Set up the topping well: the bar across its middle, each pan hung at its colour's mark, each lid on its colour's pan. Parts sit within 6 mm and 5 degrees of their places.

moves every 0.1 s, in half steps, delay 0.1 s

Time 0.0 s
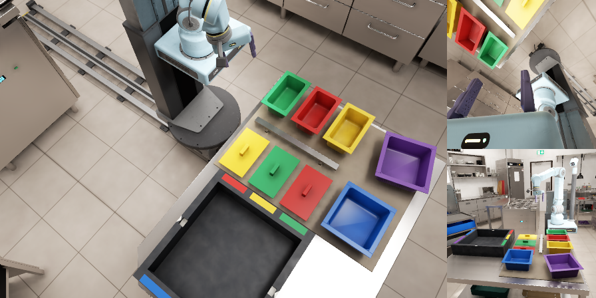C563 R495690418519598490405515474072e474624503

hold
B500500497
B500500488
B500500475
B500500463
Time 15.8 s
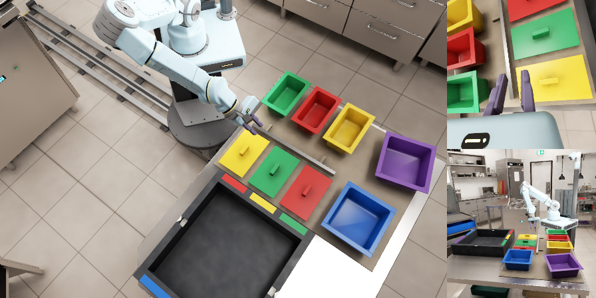C563 R517743392567566465441517421024e421657429

R543538516514500490500
R528526510510500493500
R514512506505500496500
hold
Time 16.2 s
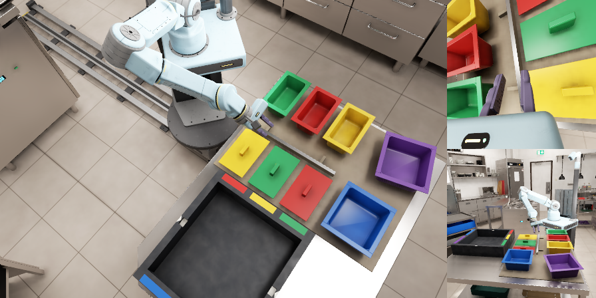C563 R526750395571564471443528423028e423671420

R502500501
hold
hold
hold
R509514495
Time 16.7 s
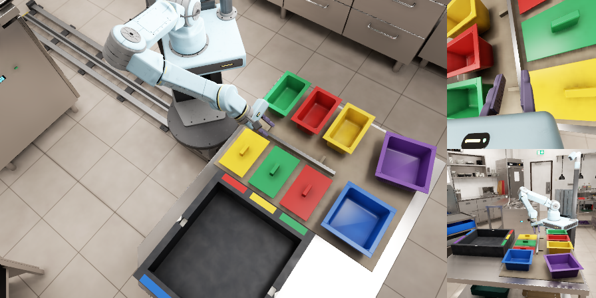C563 R526750395571564471443528423028e424671420

R520532490501500498500
R528544489
R528546489
R524542497
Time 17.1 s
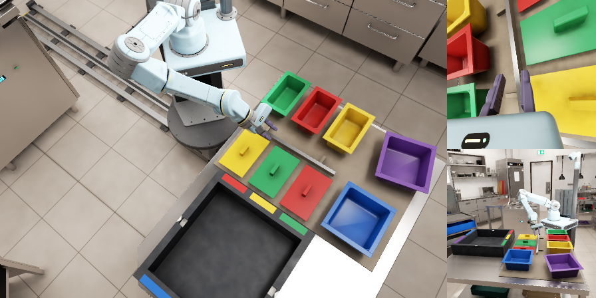C563 R530757393572563471443529423028e427681415

R515532500500500500472e517528487
R510516505e513510494
R506502506e508502498
R503498503e502500499
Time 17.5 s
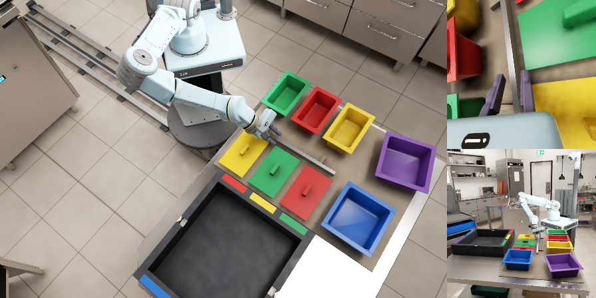C563 R534763393572563471443529423028e430685413

hold
hold
hold
hold
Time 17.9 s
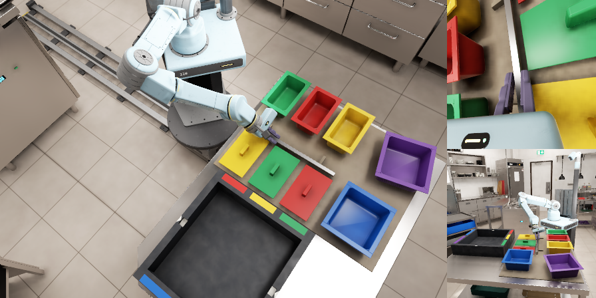C563 R534762393572563471443529423011e430684413

hold
R498482499
R495464491502500499500
R486454475505500496500
